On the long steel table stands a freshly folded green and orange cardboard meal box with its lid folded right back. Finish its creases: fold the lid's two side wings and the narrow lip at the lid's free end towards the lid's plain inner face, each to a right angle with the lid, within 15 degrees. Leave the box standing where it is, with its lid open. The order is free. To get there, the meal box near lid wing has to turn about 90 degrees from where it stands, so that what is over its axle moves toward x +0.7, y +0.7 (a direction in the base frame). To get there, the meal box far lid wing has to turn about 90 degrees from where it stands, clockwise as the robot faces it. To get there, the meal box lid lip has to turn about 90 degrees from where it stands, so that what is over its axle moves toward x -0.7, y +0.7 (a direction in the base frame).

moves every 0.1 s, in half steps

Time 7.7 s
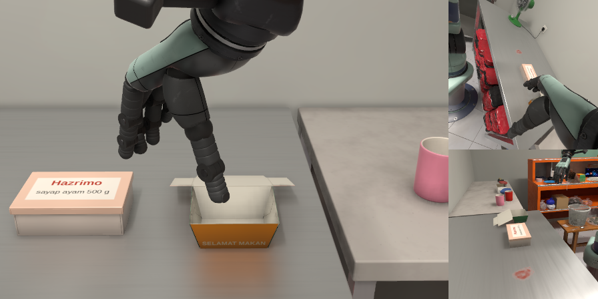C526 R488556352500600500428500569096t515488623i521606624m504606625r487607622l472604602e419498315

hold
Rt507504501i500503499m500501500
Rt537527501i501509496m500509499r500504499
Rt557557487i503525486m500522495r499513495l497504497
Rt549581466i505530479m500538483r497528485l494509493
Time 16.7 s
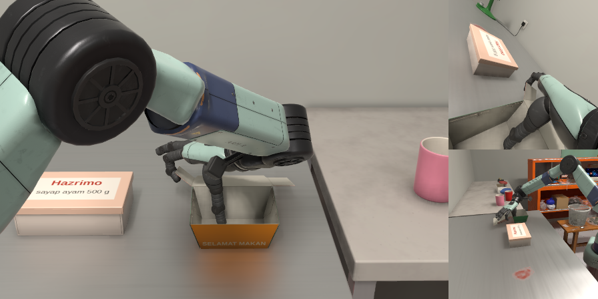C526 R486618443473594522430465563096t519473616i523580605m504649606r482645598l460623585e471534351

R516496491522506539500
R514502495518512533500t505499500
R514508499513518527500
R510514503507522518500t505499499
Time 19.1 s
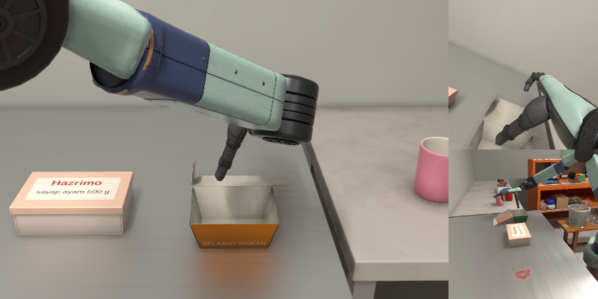C526 R505594443476588540510461592096t534474617i523580605m504649606r482645598l460623585e458516337

R558506497484548507500
R556508497486548507500
R554512499486548507500
R552516499486548507500
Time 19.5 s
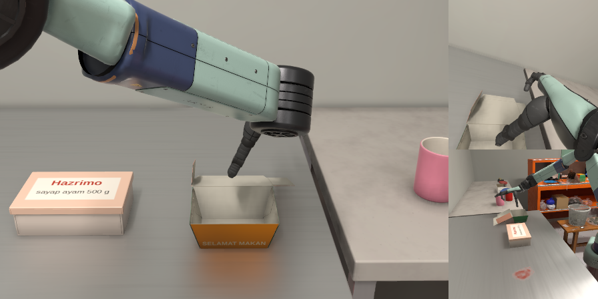C526 R514595443482591538535470589096t534474617i523580605m504649606r482645598l460623585e455515340

R550518501484548507500
R544518500484546507500
R540518500484546505500
R532520500484546505500
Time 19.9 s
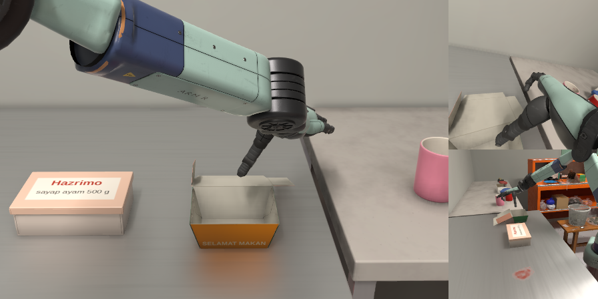C526 R521598443486593534557480579096t534473616i523580605m504649606r482645598l460623585e450514346

R526522501486546505500
R518522501486544505500
R512518503488538505500
R506512502492526504500
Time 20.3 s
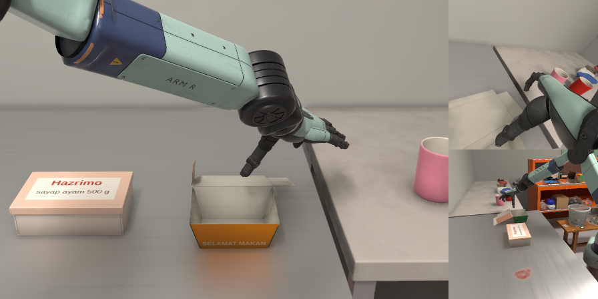C526 R525602442491595529575488565096t534473616i523580605m504649606r482645598l460623585e443515355

hold
R500502500498506500500
hold
hold
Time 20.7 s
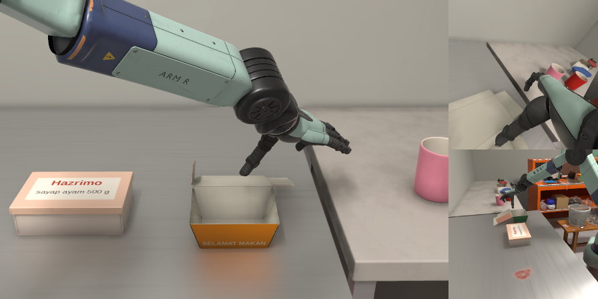C526 R525602443492596528579489560096t534473616i523580605m504649606r482645598l460623585e440516358

hold
R502502496498494496500
R506504492495488490500
R511508491493482484500
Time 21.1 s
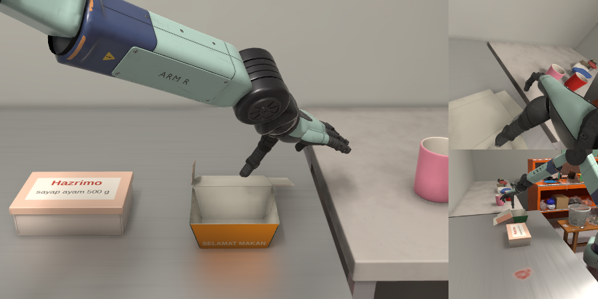C526 R526603442493596527578489562096t534473616i523580605m504649606r482645598l460623585e441516357

R511516491491480482500
R508536492493484486500
R504558496494490494500
R502586500490496505500
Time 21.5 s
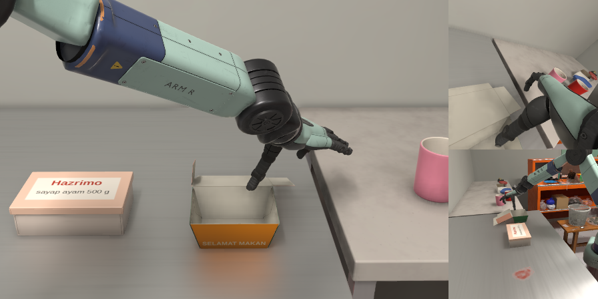C526 R527607441499597522571485569096t534473616i523580605m504649606r482645598l460623585e444516356

R498602502487498517500
R490592501487500517500
R480570501493500510500
R478542499504500494500
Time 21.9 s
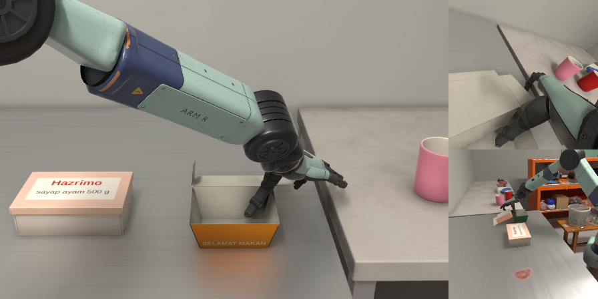C526 R526621441491598516571495570096t534473616i523580605m504649606r482645598l460623585e449522361

R480526499513500483500
R486508495517498475500
R486498495520498471500t503499499
R484496495520498467500t506500499e616516356
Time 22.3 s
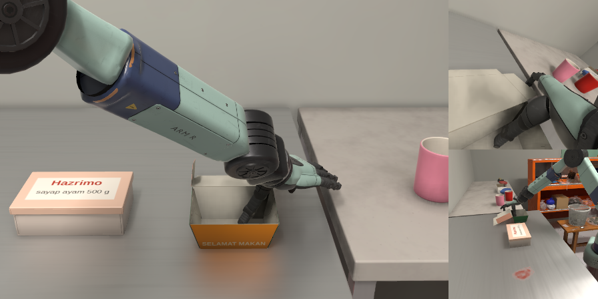C526 R524622440500597523570483570096t537471614i523580605m504649606r482645598l460623585e454520352

R482490495522498461500t505501500
R484482499524498457500t500504503
R486478499526498455500t496507505
R486482501528496457500t494508505
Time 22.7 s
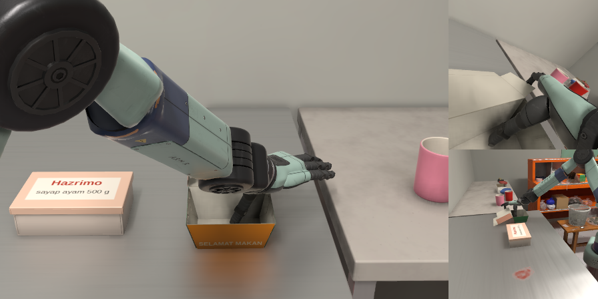C526 R522619439516593532564466569096t546471613i523580605m504649606r482645598l460623585e469523332

R488486503526494459500t498507504
R488492505522490467500t498506503
R490498507517484475500t502504502
R489504509511478485500t503504502
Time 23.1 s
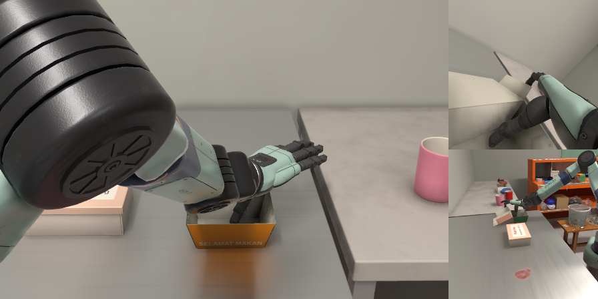C526 R521615440528586542554449567096t545470611i523580605m504649606r482645598l460623585e478530322

R491508512505476490500t504503501
R493506512502480494500t502503501
R497500510t501503501
R502486506t502503501
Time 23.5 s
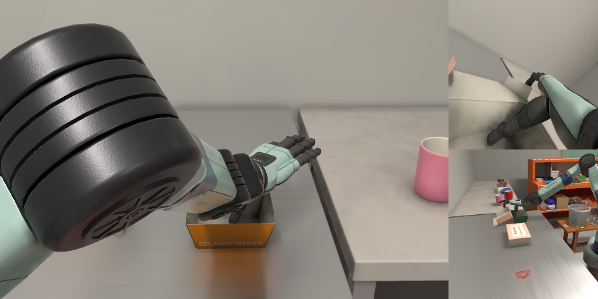C526 R520615441525585546545448572096t549471611i523580605m504649606r482645598l460623585e482534318

R506468502t504502500
R514442501t504499499
R518418501e464458490
R516402501t503499499e450444493
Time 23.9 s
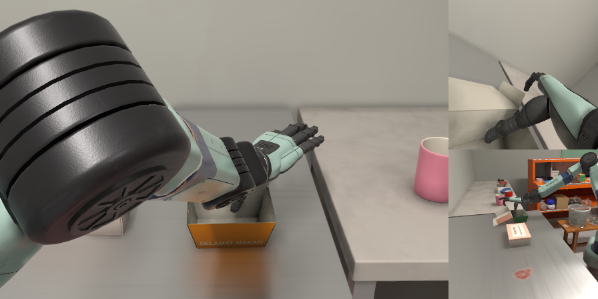C526 R521608442526584547544446572096t553472611i523580605m504649606r482645598l460623585e479530317

R510396501t503500499
R504418500
hold
R500480500
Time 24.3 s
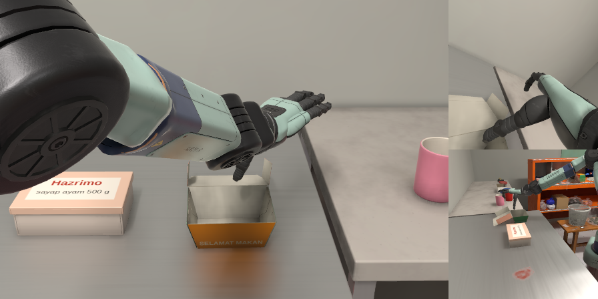C526 R523595442526584547544446572096t556472610i523580605m504649606r482645598l460623585e471522316

hold
hold
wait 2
Rt497501502i500502505m500498502r500499501
Rt485505507i500509515m501489509r501479516l500496503
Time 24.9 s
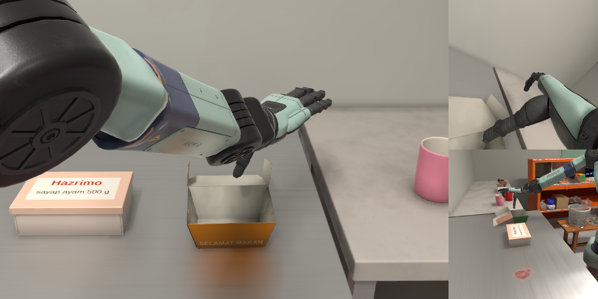C526 R523594442526584547544446572096t556473610i523581607m504649606r482645598l460623585e471522316

Rt472509511i500520518m502475516r504430520l505462519
Rt470512510i500520512m502465516r507403485l514426503
Rt481510506i500510504m501473510r507425450l517428472
Rt488506502i500503500m500483503r504469455l515460460
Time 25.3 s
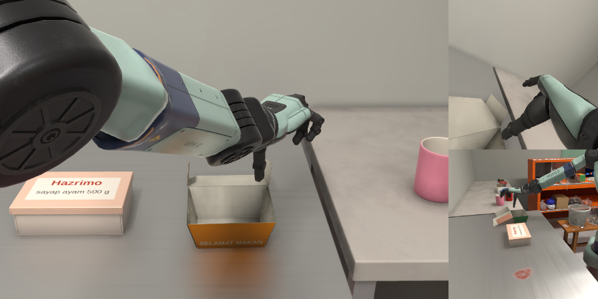C526 R523594442526584547544446572096t523485622i524604625m506614625r489544589l475549589e471522316

Rt492503501i500502500l504490475
Rl500498492
Rr500500495l500500495
R498500500t499509501i500496501m500494500l500500496
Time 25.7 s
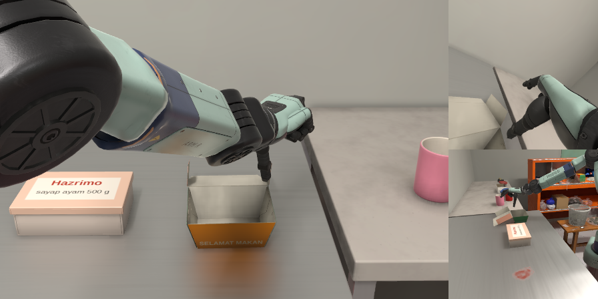C526 R523594442526584547544446572096t516487623i524605625m506607625r490540569l479539563e471522316

R488498503500508506500t499512502i500488501m500487501
R476494505501516512500t500514501m500487500
R460490508503526518500t500511500i500493499m500488500
R452488508503532524500t500508500i500493499m500488500
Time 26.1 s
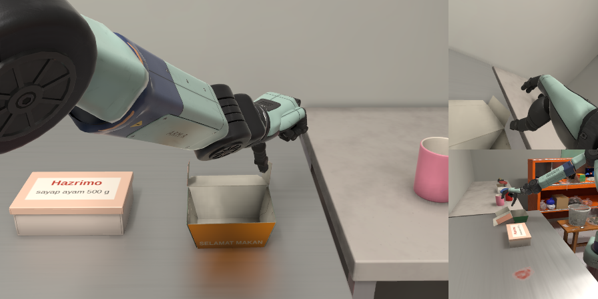C526 R520593443525585546551448568074t515503625i523592626m506592625r490540566l479539560e465518320

R445488511503536526500t500509499i500490499m500488500
R445486511503540528500t500510500i500489500m500490500
R443488509503542528500t500504500i500495500m500495500e378454572
R441490509503542528500t500503500i500495500m500497500e393466559
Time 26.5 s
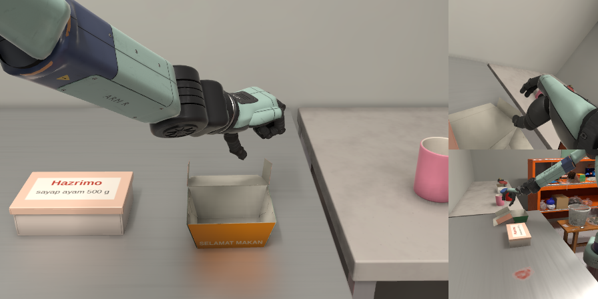C526 R511592444521588543571456555051t515513624i523580625m506579625r490540566l479539560e447509332

R441494509503540528500i500498500l500500499e418476542
R441498511502540530500t501514498i500493499m500493498r500501498l500500498
R441504511502540530500t500504500i500498500m500498500r500501500l500500499
R441508511502540530500t500499500i500501500m500502500
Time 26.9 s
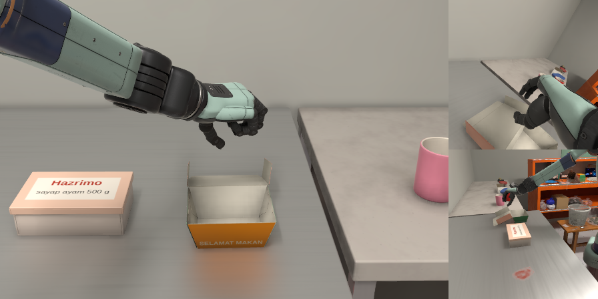C526 R502591446517590541587467537038t515522624i523575625m506574624r490540565l478539559e436506338

R441512509502540530500l500500501
R439514509502540530500
R439516509502538530500
R441518509502538530500
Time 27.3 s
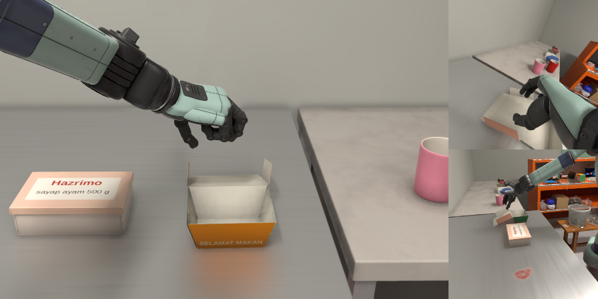C526 R493593447511591540597481517046t515517624i523578625m506578625r490541566l478539560e435506340

R445518509503536528500
R453518510501532524500
R468514506501522516500
hold
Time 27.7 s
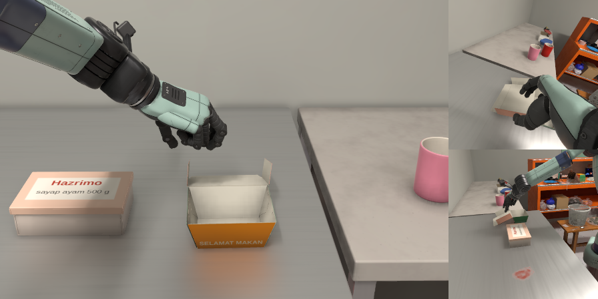C526 R485596449505592539600495499047t515516624i523578625m506578625r490541566l478539560e435507343

R492504502500504504500
R498500500
hold
hold
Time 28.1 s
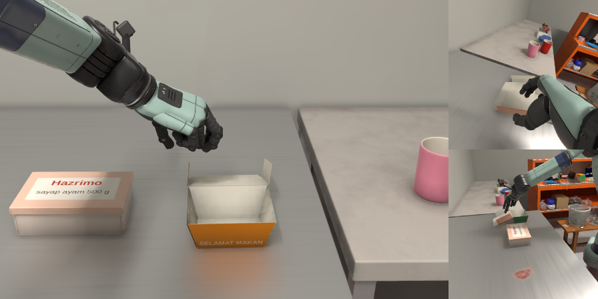C526 R484596449504592539600496497047t515516624i523578625m506578625r490541566l478539560e435507344

hold
hold
R502518498t500505500i500495500m500496500
R502538498
R502556496t500505500m500496500
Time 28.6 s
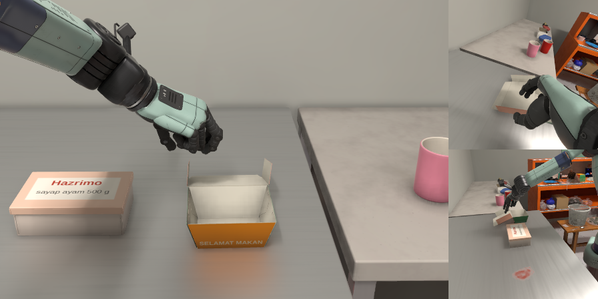C526 R484598448504592539600496497040t515520624i523574625m506575625r490541566l478539560e435507344

R502562494498502500500t500504500i500496500m500496500
R502556494i500496500m500496500
R502546494t500503500i500496500m500496500
R500530496500500500500t500503500i500496500m500496500
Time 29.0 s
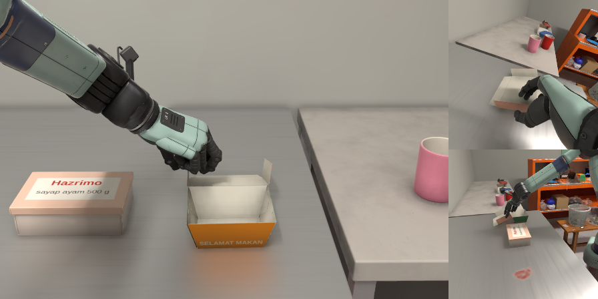C526 R485607448505592538600496497031t515524624i523569625m506570625r490541566l478539560e437509348

Rt500503500i500496500m500496500
Rt500503500i500496500m501496500
Rt500504500i500496500m501496500
Ri500496500m500496500
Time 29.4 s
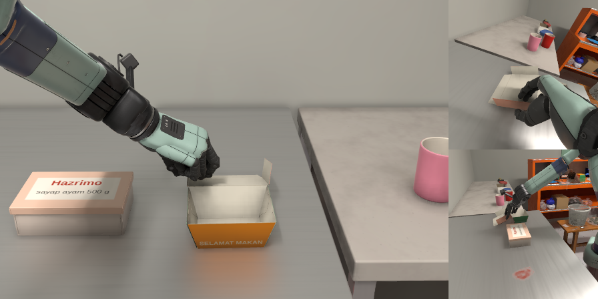C526 R485609447505592539600496497022t515528624i523564625m507565625r490541566l478539560e437510348

Rt500504500i500496500m500496500
Rt500504500i500496500m500496500
Ri500496500m500496500
Rt500504500i500496500m500496500
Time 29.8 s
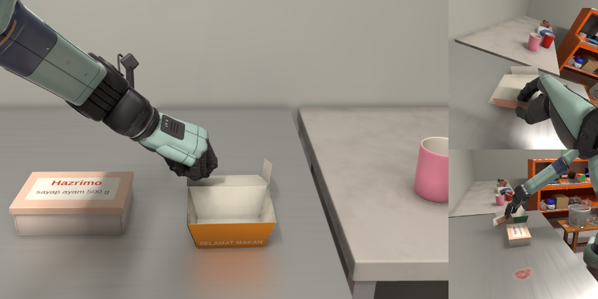C526 R485609447505592539600496497013t516532624i523559625m506560625r490541566l478539560e437510348

Rt499504500i500495500m500496500
Rt499504500i500495500m500496500
Rt500504500i500495500m500496500
Rt500504500i500495500m500496500
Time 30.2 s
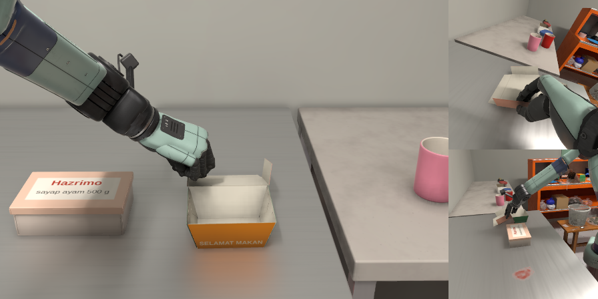C526 R485609447505592539600496497003t515537624i524553626m506555625r490541566l478539560e437510348

Rt500504500i500497500m500496500
Rt500501500m500499500
Rt502515494i498492496m499494496r500500499l501500499
Rt504531484i496484492m498487492r500500497l501500497
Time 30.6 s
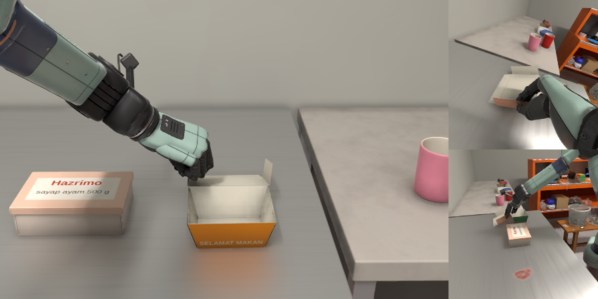C526 R485609447505592539600496497000t515539624i524551626m506552625r490541566l479539559e437510348

Rt506540475i494479488m498482488
Rt506538477r500500497l501500497
Ri498478488r500500497
R500498500i495478489m497482489l500500498
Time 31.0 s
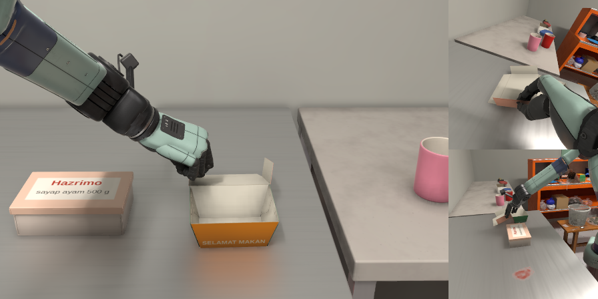C526 R485609447505592539600496497000t515542623i523551625m507552624r491541562l479539556e437510348

R500488494492496500500i495479489r499500497l500500498
R501478482484492499500
R502468456476482497500r500501497l500501498
R502466430472474497500
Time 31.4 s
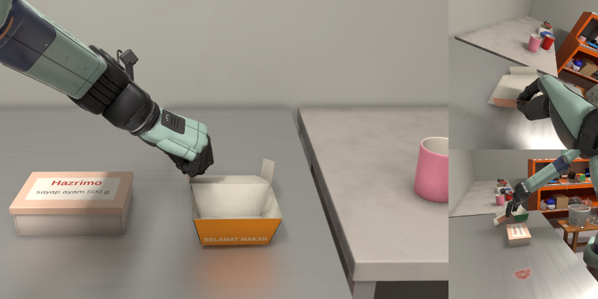C526 R485606445504594533600496501000t515542623i523551625m507552624r490541559l479540553e437509346

R503468410470468494500
R501474404470464494500r500501498l500501499
R499482410468466492500
R496488424466470490500
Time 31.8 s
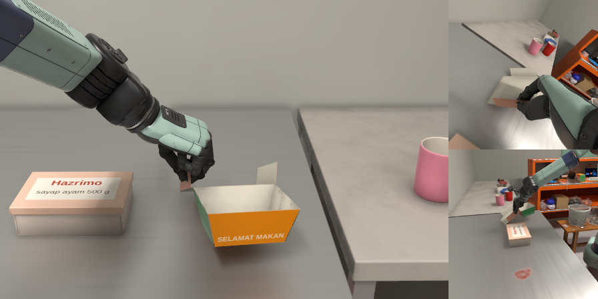C526 R485602430502598518598494519000t515542623i523551625m507552624r490542556l478541552e432504335

R494492454461478488500
R491498484457488488500
R491502510455494486500
R489504521455498484500
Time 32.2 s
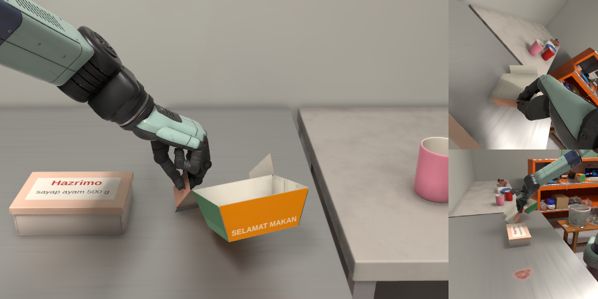C526 R484601424508600497595493530000t515542623i523551625m507552624r490542556l478541552e432503335

R488506529455500484500e534532572
R488506533455500484500
R488508535455500484500
R486510537455500482500
